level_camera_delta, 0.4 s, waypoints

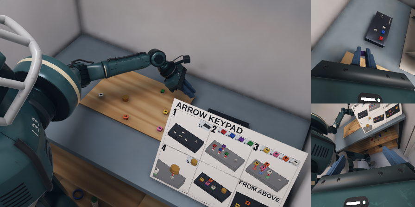R -110 673 142, 20 55 81, 83 35 -43, 110. L 167 970 960, 69 70 -18, -26 1 -96, 15. Base. Camera 1852, 2 73 68, 100 -2 0

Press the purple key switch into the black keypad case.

R500500500 L579505446499522500486 B500500500
